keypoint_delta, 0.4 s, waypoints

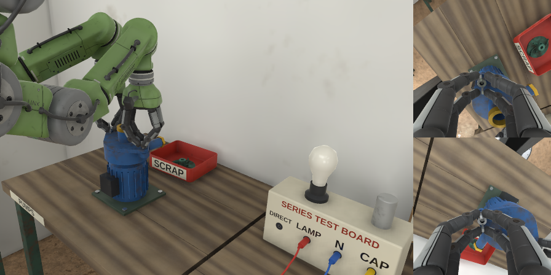R -147 379 867, 0 100 0, -98 0 20, 1, tips 18 -10 145, 18 7 145, -18 10 146, -18 -7 145. L -255 379 962, 0 100 0, 95 0 30, 7, tips 18 11 146, 18 -12 147, -18 -11 147, -18 11 147. Base. Camera 576, 1 39 92, 100 -4 0

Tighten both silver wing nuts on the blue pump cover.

R500488501500500486502501511t500499500i500501500m500502500r500499500 L500488500505500486495500514t500502500i500501498m500497500r500500499 B500500500
